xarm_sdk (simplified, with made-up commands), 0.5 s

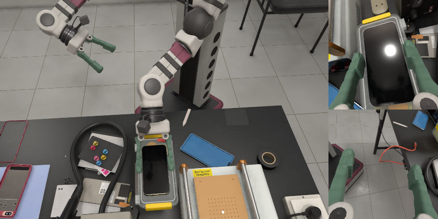R 414 -34 131, -36 78 -51, 91 42 0, 95. L 591 356 99, 54 55 -64, 71 -71 0, 69. Camera 813 581 755, -46 -40 -79, -65 76 0
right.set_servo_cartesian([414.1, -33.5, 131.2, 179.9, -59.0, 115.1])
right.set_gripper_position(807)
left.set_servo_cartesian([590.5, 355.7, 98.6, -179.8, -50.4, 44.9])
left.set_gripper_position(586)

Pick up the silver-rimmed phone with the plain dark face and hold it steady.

right.set_servo_cartesian([414.6, -33.3, 131.2, 180.0, -59.0, 115.1])
left.set_servo_cartesian([585.3, 350.6, 116.1, -179.7, -50.3, 44.9])
left.set_gripper_position(506)
